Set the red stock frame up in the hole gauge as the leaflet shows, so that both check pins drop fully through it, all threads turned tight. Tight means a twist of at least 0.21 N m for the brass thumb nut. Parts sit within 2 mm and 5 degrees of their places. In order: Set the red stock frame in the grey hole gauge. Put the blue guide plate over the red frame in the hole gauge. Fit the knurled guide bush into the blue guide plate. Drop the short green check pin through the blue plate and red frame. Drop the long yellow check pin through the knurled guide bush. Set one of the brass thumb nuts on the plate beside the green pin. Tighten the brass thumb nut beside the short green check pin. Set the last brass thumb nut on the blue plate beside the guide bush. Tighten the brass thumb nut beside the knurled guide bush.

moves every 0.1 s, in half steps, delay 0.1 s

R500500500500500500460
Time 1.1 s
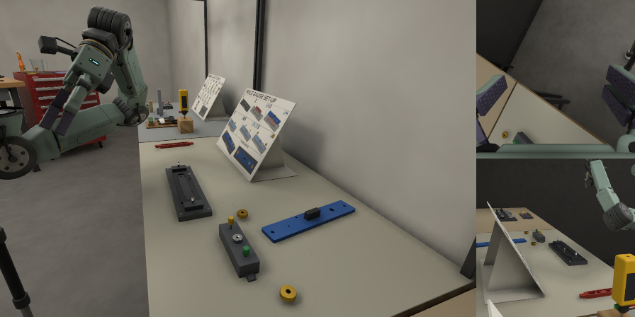C523 R423530364485569429430543557120e411546473

R501508532504492506460
R503522580513480517460
R503530616517470525460
R504532627519466530460
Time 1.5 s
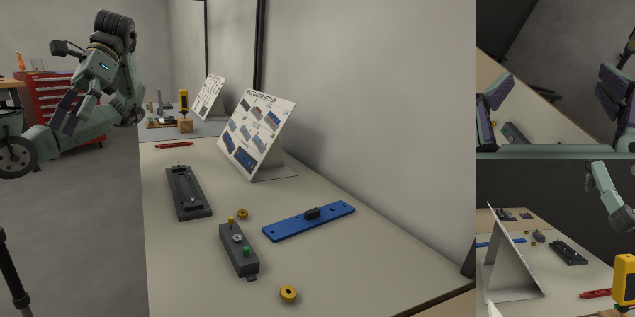C523 R424533378486572432419531550097e401549480

R504532625523464531460
R504534625525460532460e406498538
R502534626525456530467e404490532
R502532624525454530500e405480523
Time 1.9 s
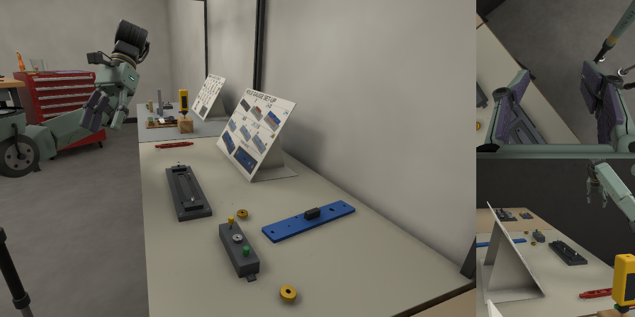C523 R425540404488579440404506527061e382550488

R504534625527452531500e380442515
R505534623525450530500e374420502
R504534627528446529500e379408487
R502534624527446526500e407424480
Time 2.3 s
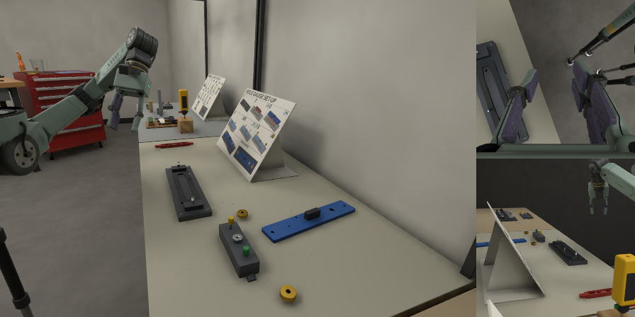C523 R425547430489586450402482490046e358537489

R504534627527442525500e431444480
R504534625526442522500e453464483
R504536625526442522500e466468483
R504536625527440520500
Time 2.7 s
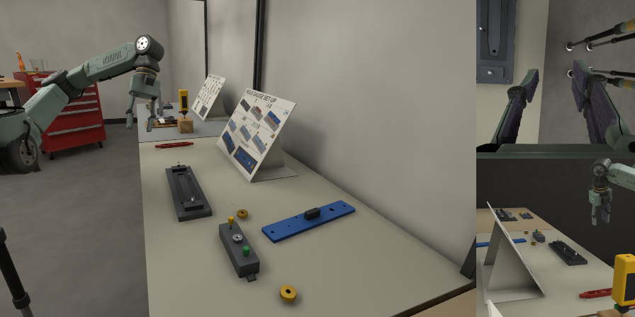C523 R426555456492592462420471448046e346528485

R505534623526440518500
R506536625524438515500e491490495
R507536624525440513500e498498499
R507538624524440511500e503496499
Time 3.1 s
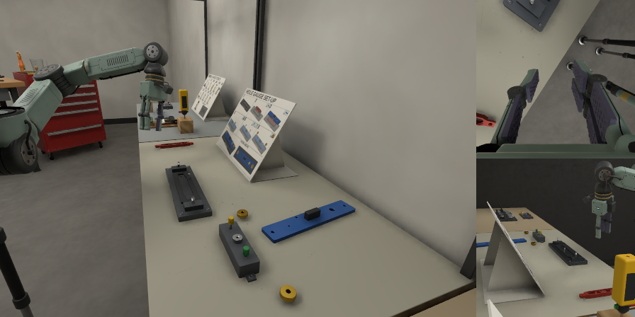C523 R427562482494596474454475415046e344526484

R508538622523442508500
R506540621521444506500
R507542624522444504500
R508544622520446503500
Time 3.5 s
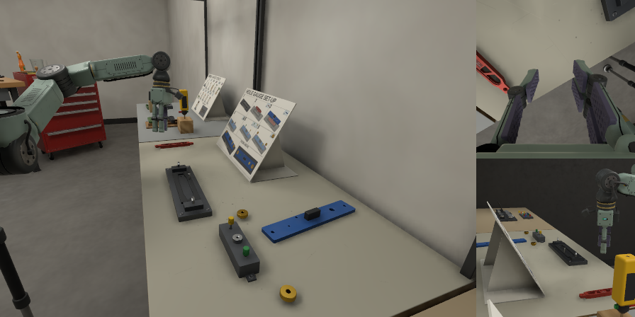C523 R428571508497599486495486401046e346526484

R507544617519450500500
R508548615517452500500
R506550598515460499500
R506552572513470498500
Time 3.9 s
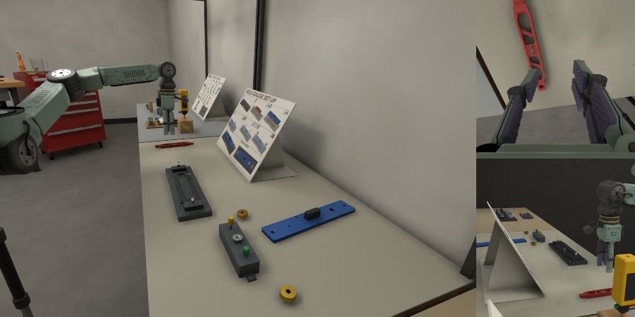C523 R428580531499600496529496404046e353530487

R506538543509482499500
R506520519
R506504502
R503500497503500499500
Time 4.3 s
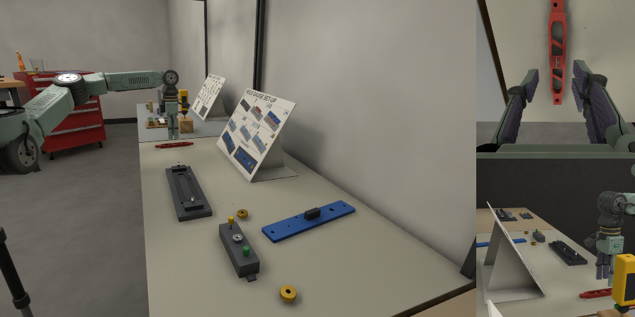C523 R429585537500600499536499407046e354532488

hold
R502500501500500500490
R504514501500500500500
R508538501500498500500
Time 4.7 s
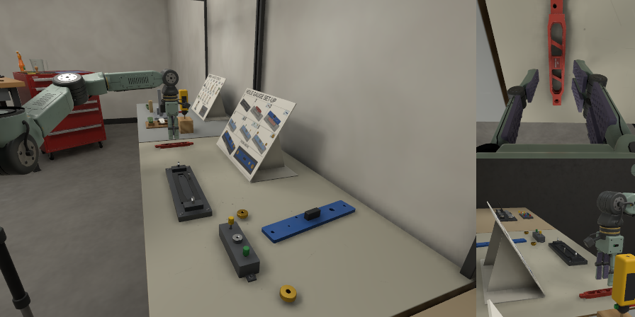C523 R429586537500600500537500407042e354533488

R508550501
R506546500
R503528499
hold
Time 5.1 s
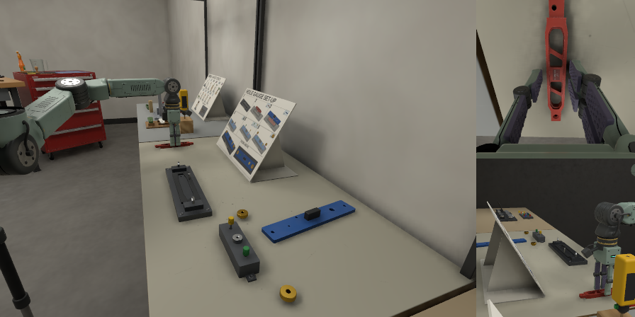C523 R430595537500600500537500407036e354536489

R500502500
hold
R500500500500500500464
hold
R500500500
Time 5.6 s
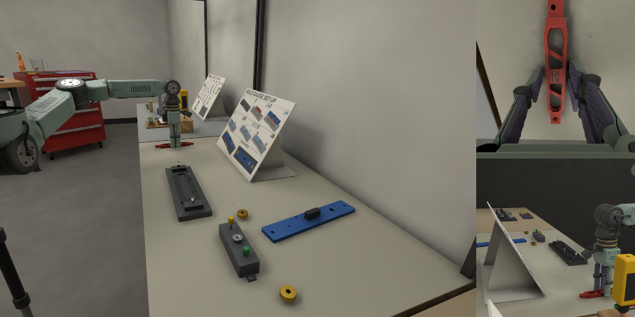C523 R430595537500600500538500407031e354537489

hold
hold
hold
hold
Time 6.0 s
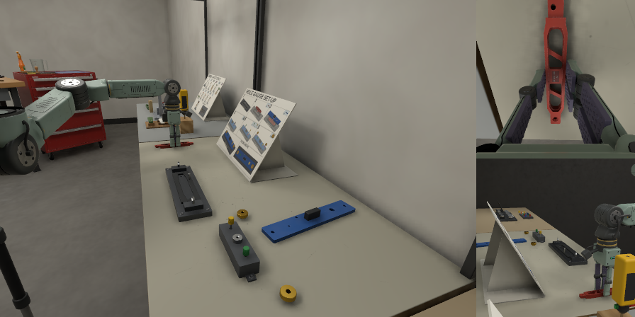C523 R430595537500600500538500407025e354537489

R501486498500502500500
R501464496500506500500
R507442479500514500500
R516428450500526500500
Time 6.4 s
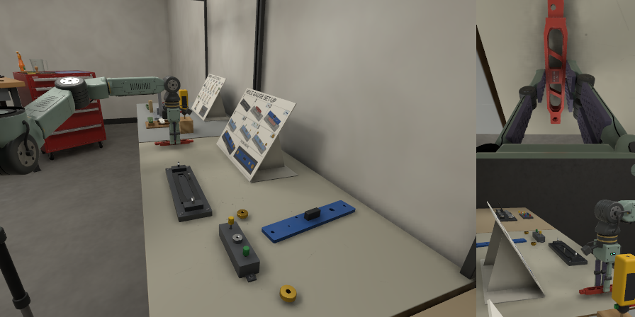C523 R431589535500600500533500406025e354534488

R524432420500536500500
R531444396500544500500
R532462386498548499500
R535472377497552501500
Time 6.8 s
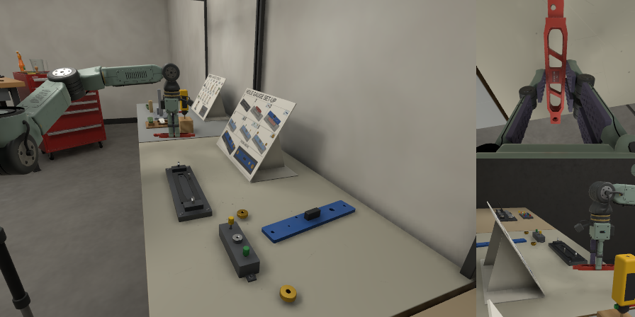C523 R437577515500600501503501400025e352526485

R537480373497556501500
R539486374497556501500
R539490374498558499500
R539494374498558499500
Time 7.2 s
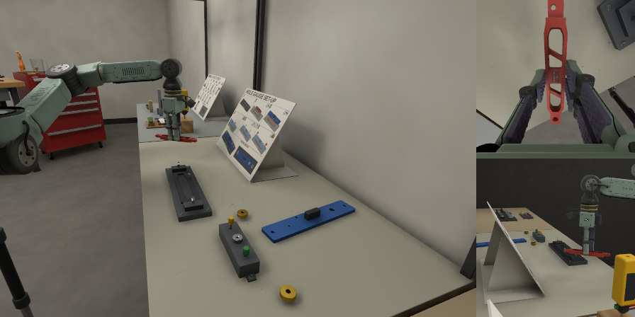C523 R445573489500600501463501407025e355524484

R536498375497556501500
R537500373497558501500
R539504374498556499500
R538508376498552499500e571524502
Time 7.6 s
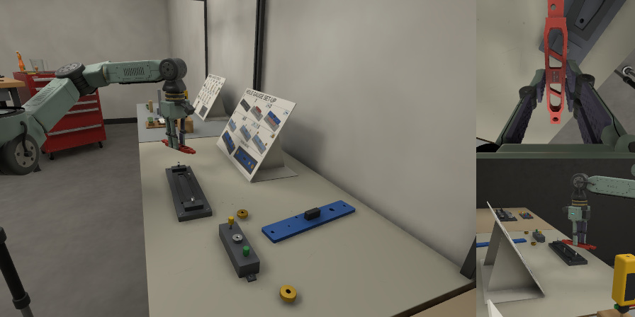C523 R452573463500600500429500430025e365524484

R538512376498550499500e583532500
R537518379500546500500
R531526396500540500500
R523536419498530499500
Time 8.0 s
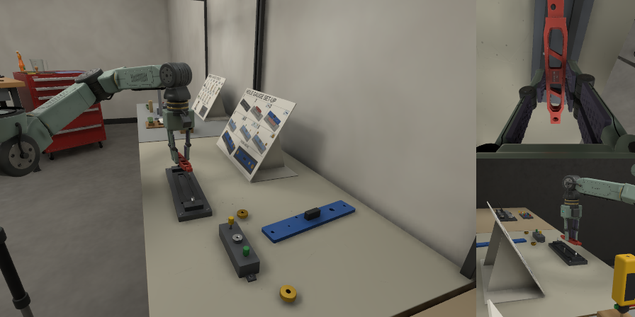C523 R460577438500600501410500457025e382528482

R514532454498518499500
hold
hold
R499498502
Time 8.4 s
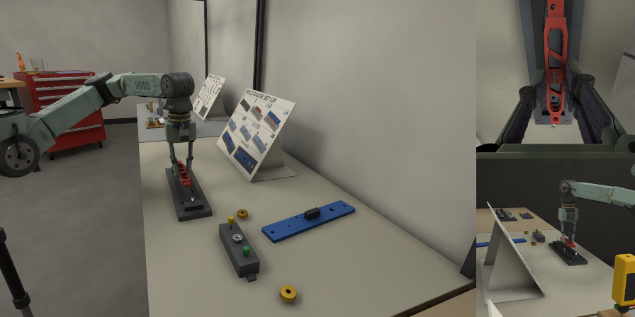C523 R461581432500600500406500465025e387530481

hold
R503502499
R510508497
R510518497
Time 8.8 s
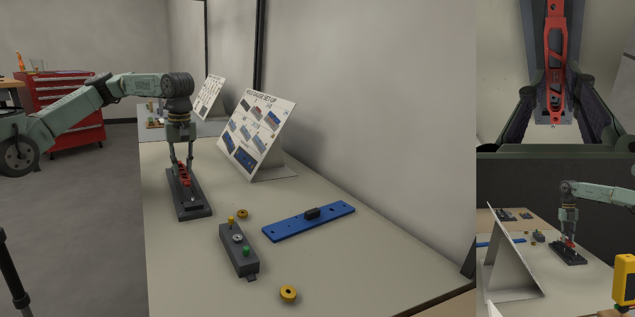C523 R462582431500600500406500465025e387530481

R507528498
R503532499
R500532500
R500528500
